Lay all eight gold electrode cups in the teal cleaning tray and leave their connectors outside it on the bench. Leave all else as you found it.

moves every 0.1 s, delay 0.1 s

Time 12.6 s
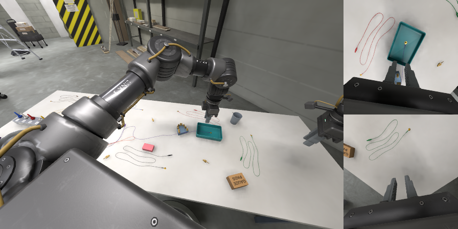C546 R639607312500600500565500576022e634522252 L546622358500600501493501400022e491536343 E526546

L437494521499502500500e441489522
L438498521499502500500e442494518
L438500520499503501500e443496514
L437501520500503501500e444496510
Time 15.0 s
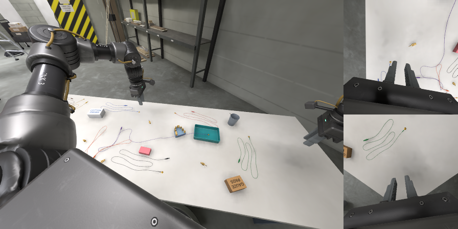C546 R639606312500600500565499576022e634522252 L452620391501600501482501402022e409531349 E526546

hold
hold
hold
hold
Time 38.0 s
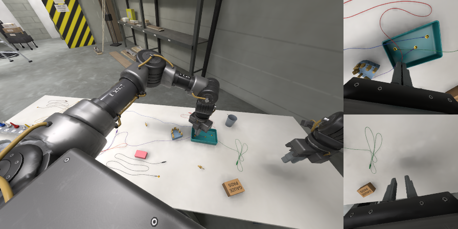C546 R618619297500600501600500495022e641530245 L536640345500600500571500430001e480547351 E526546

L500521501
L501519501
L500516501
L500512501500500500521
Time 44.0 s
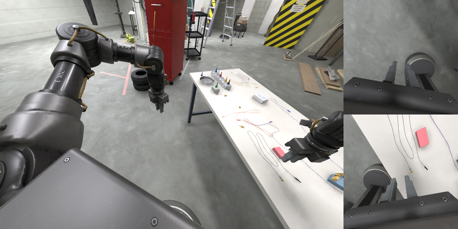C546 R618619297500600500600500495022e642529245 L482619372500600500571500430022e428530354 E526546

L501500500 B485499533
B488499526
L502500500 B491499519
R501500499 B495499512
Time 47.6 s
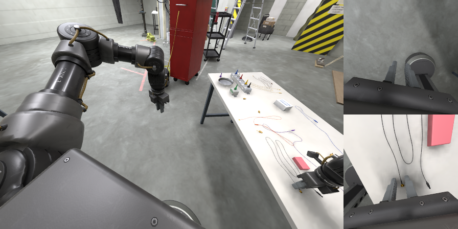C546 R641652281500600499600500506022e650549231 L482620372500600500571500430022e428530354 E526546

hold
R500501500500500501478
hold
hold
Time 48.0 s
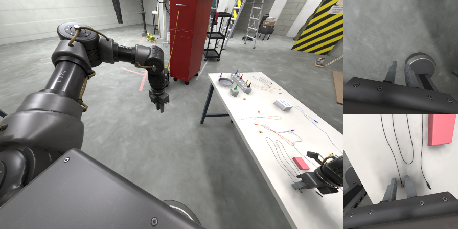C546 R641652281500600499600501506022e650549230 L483620372500600500571500430022e428530354 E526546

R499501500500500500500
hold
hold
hold
hold
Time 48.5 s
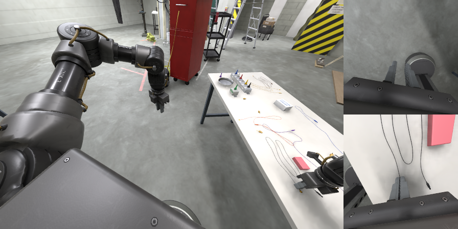C546 R641652281500600500600500505001e650549230 L482620372500600500571500430022e428530354 E526546

hold
R499488500
R500473500
R502457498
R505449493499500500500
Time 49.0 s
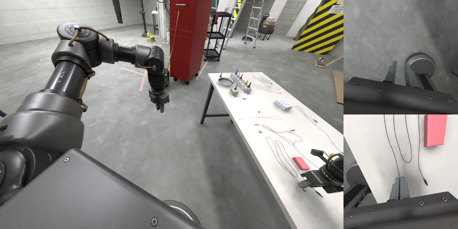C546 R641645281500600500600500506001e650547229 L482620372500600500571500430022e428530354 E526546

R515448483498500500500
R525455473497500500500
R535469463496500501500
R541482457496500501500
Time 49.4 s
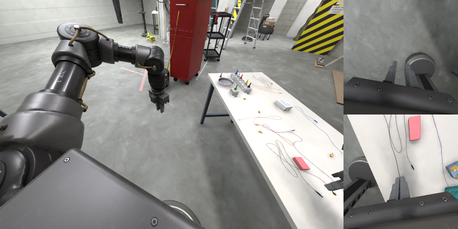C546 R648625273500600498600500506001e651538219 L483620372500600500571500430022e428530354 E526546

R544493454496500500500
R544498454497500500500e501502468
R544501453496500500500
R544500453496500500500
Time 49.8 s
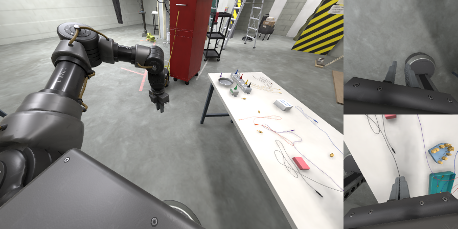C546 R666622254498600493600502506001e652537205 L482619372500600500571500430022e428529354 E526546

R544500453496499500500
R544501453
R545501453497500499500
R544501453496500499500
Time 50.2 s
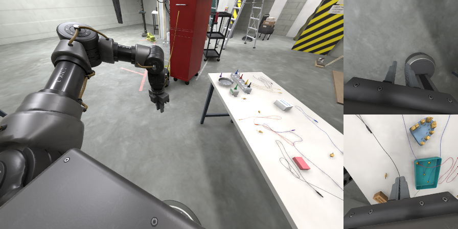C546 R683622235498599489600503507001e652539196 L482619372500600500571500430022e428529354 E526546

R544504454496500499500e501499506
R543510455496499499500
R537521462497499499500
R529533470e504526516
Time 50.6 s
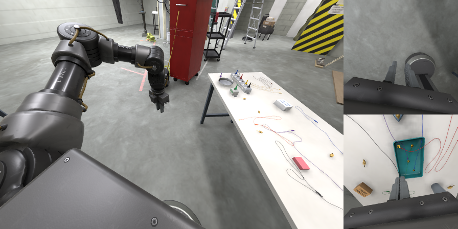C546 R701625216498599485600503507001e652539197 L483620372500600500571500430022e428530354 E526546

R517536483498500499500e504530512
R507532492
R502519499
hold
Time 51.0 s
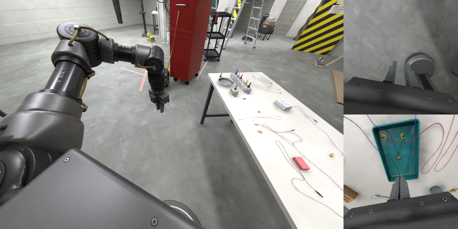C546 R706639210498598482600504507001e653549202 L482619372500600500571500430022e428530354 E526546

hold
hold
hold
R497506505501500500500
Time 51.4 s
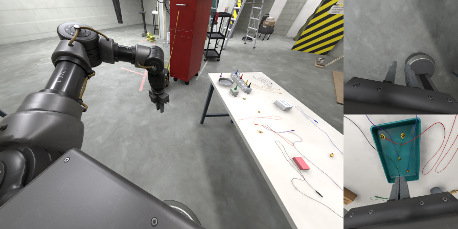C546 R707639210498598483600503507001e653550203 L483619372500600500571500430022e428530354 E526546

R494513510503500501500
R495519509504500501500
R498521504504500501500
R499519501503500501500
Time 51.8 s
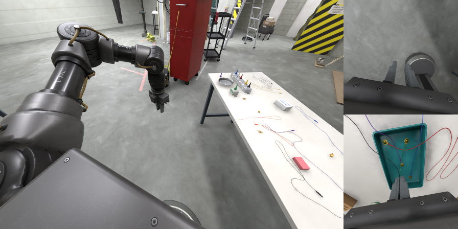C546 R705645213497599486600504507001e654552202 L483619372500600500571500430022e428530354 E526546

R500514501502500501521
R500507501
hold
hold
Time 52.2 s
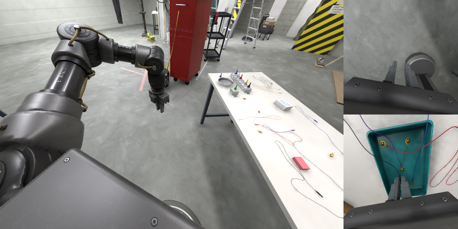C546 R705650214496599489600505507013e653556203 L482619372500600500571500430022e428530354 E526546

hold
hold
hold
hold
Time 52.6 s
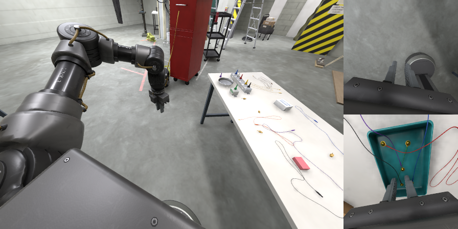C546 R705650214496599489600505507022e653556203 L482619372500600500571500430022e428530354 E526546

E492500
E470501
E438502
E404503
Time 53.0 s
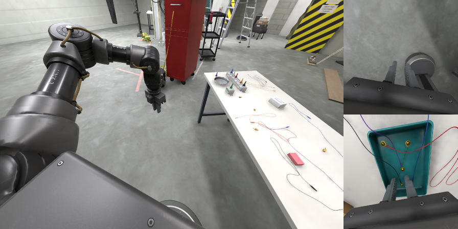C546 R705650226497599488599505513022e655556212 L474619371500600500576500435022e421530350 E523546

E376504
E360505
E358505
E372505
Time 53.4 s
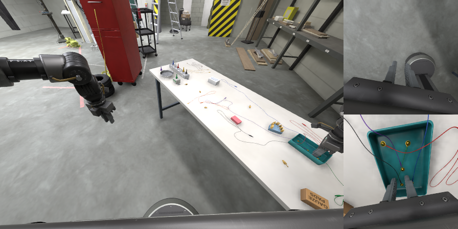C547 R681649328503599488580505560022e644555291 L408619341500600500598500480022e372529297 E493547

E398504
E435502
hold
hold
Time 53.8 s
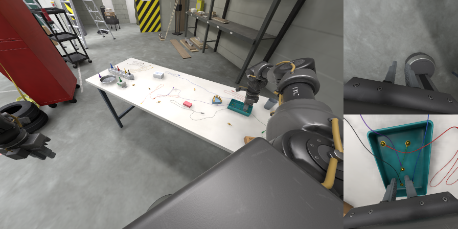C548 R626649394507599491549505587022e606555345 L371619296500600500598500521022e356529240 E470548

hold
hold
hold
hold
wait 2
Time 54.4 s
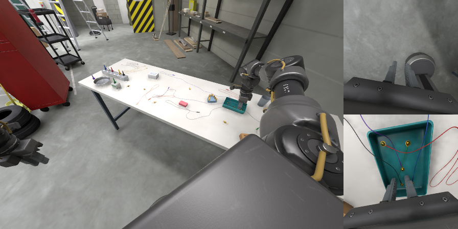C548 R622649397508599491547505588022e603555348 L369619292500600500597500524022e356529237 E468548

hold
R500486500 L490500494
R500469500500498501500 L481500488
R496451500501492502500 L476500484
R489443500502485503500 L478500485
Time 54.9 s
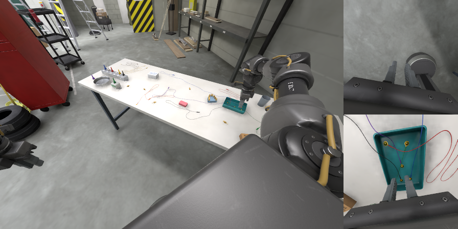C548 R621641397507599491545505589022e605552347 L364619289500600500597500524022e354529233 E468548

R475444504503480504500 L486499490
R462453507503478505500
R449469510503478504500
R443484510502480504500e490486505
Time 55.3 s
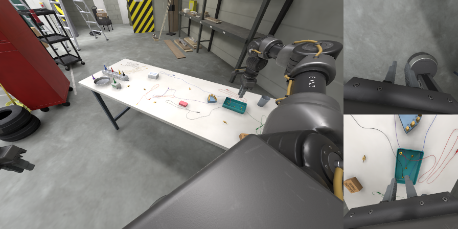C548 R610620400503600498518502598022e610541343 L360619286500600500597500524022e353530229 E468548

R448494508502485503500
R460498505501491502500
R478500503
hold
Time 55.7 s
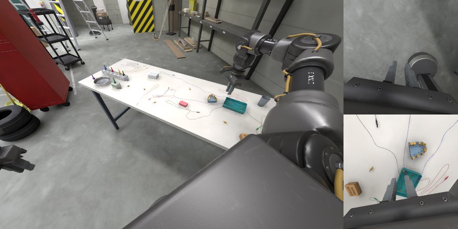C548 R591617402500600500499500600022e606537344 L360619286500600500597500524022e353530229 E468548

hold
R500500500
hold
hold
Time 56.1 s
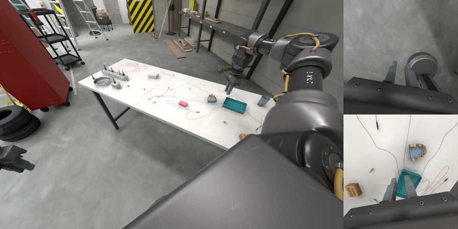C548 R590618403500600500500500600022e605537345 L360619286500600500597500524022e353530229 E468548

hold
L500500500
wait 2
R499499500 B501500500
B505500500
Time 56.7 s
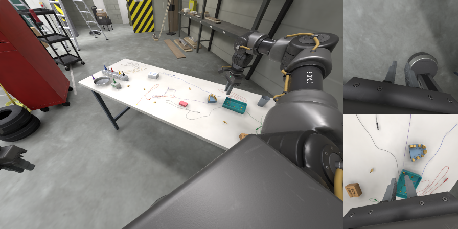C548 R590618403500600500500500600022e605537345 L360619286500600500597500524022e353530229 E468548

B511500501
B518500502
B524500503
R499501501 B530500503
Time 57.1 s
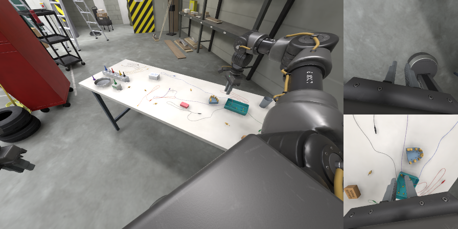C548 R590617403500600500500500600022e605537344 L360619287500600500597500524022e353530229 E468548

B535500504
B541500505
B546500505
B550500505
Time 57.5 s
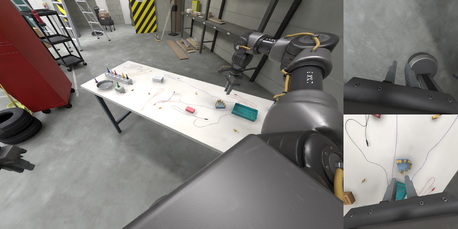C548 R590617403500600500500500600022e606537343 L360619287500600500597500524022e354530228 E468548

B555500506
B560501506
B563501506
B566500505
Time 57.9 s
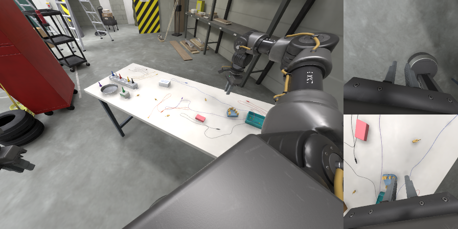C548 R590617403500600500500500600022e607537342 L360619286500600500597500524022e354530227 E468548

B570500505
B572501507
B574501508
B575500506
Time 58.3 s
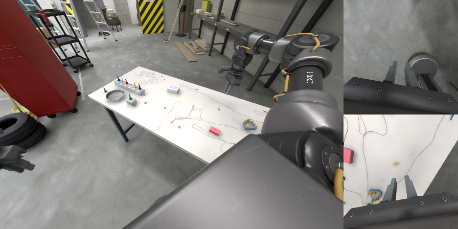C548 R590618403500600500500500600022e607537341 L360619286500600500597500524022e354530226 E468548

B576500505
B577501507
B576501508
B576501506
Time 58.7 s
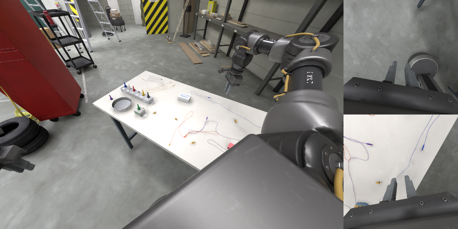C548 R590617403500600500500500600022e607537341 L360619286500600500597500524022e355530226 E468548

B574500505
B574500506
B571500507
B570501508
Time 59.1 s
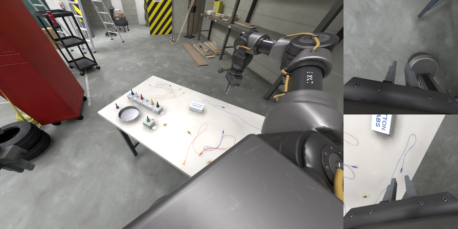C548 R590617402500600500500500600022e607537341 L360619286500600500597500524022e355530226 E468548

B566501507
B563500505
B559500503
B554500505
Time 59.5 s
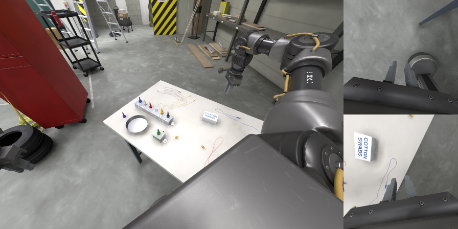C548 R591617402500600500500500600022e607537342 L360619286500600500597500524022e355530226 E468548

B550500506
B545500504
B540500504
B534500504
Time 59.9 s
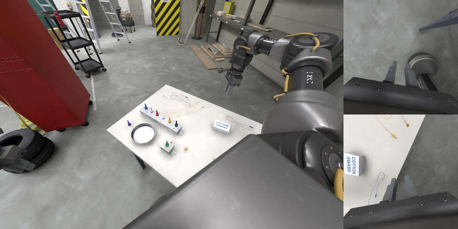C548 R590617402500600500500500600022e606537343 L360619286500600500597500524022e354530227 E468548

B528500503
B523500502
B516500502
B510500501
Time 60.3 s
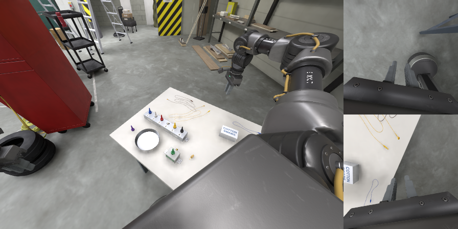C548 R590618402500600500500500600022e606537344 L360619286500600500597500524022e353530228 E468548

hold
hold
hold
R491506499500498500500
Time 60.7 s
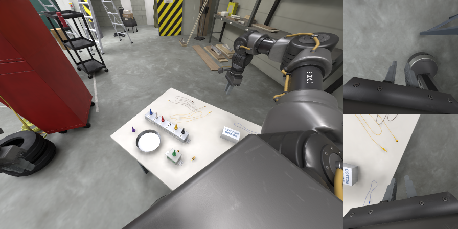C548 R590617403500600500500500600022e605537345 L360619286500600500597500524022e353530229 E468548

R480514500500494500500
R469523500500489500500
R462528499500485500500
R460530498500483500500
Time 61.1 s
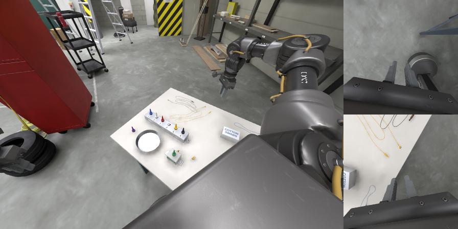C548 R581624402500600500489500599022e603539347 L360619286500600500597500524022e353530229 E468548

R463530499500483500500
R472528499500487501500
R483524499500492501500
R493514499501496501500
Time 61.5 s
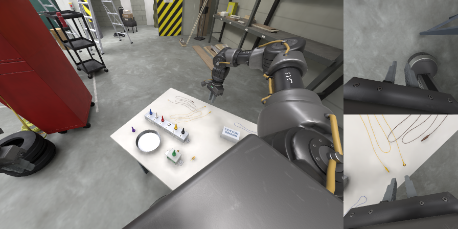C548 R568636402500600499469501595022e595542352 L360619286500600500597500524022e353530229 E468548

hold
R499499500
R499499500500500500500 L500500499
hold
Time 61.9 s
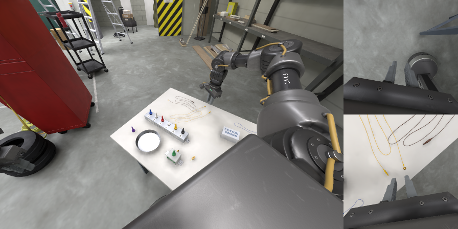C548 R566638402500600500466499594022e594544353 L360619286500600500597500524022e353530229 E468548

R497504501
R490509501500498500500
R485515501500496500500
R482517501500495499500
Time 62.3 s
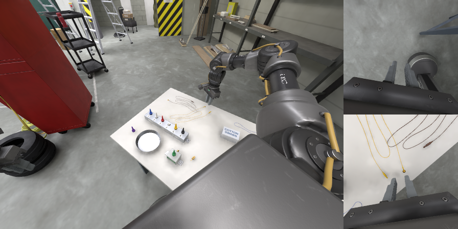C548 R564641402500600500464500593022e592545354 L360619286500600500597500524022e353530229 E468548

R484518501500495499500
R489518501
R495517501
R499513500
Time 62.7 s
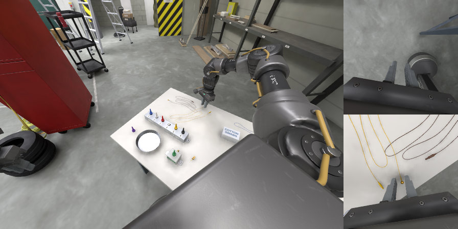C548 R558649403501600500460501591022e586548357 L360619286500600500597500524022e353530229 E468548

R499508500
hold
R499501500500499500500
hold
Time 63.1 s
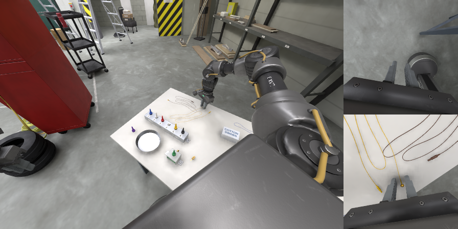C548 R558651403501600500460500592022e585550358 L360619286500600500597500524022e353530229 E468548

R499501500499500500478
hold
hold
R499502500500500500500
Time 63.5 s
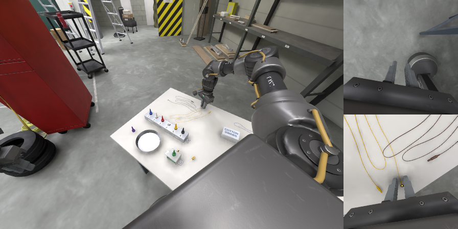C548 R558651403501600500459501591016e584550358 L360619286500600500597500524022e353530229 E468548

hold
hold
hold
hold
R501490499 L500500501
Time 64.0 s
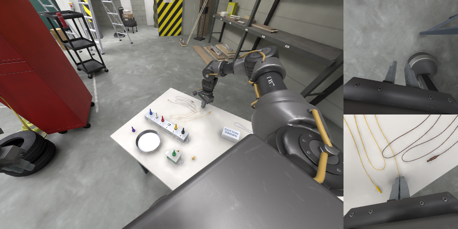C548 R558651403500600500460500591001e585551358 L360619286500600500597500524022e353530229 E468548

R501477499
R501460500500503500500
R502451498500505500500
R504446494500507500500
